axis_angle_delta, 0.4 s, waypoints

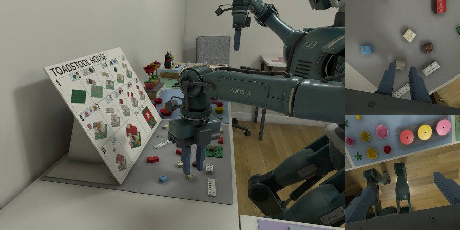R 329 -208 258, 0 0 -100, 0 -100 0, 110. L 423 399 31, 0 0 -100, -80 -61 0, 25. Base. Camera 367 942 363, 18 -92 -35, -98 -20 1

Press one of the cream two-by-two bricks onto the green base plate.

right position: 0.0 0.0 0.0
left position: 0.2 0.4 -1.4
base: 0.0 0.0 0.0
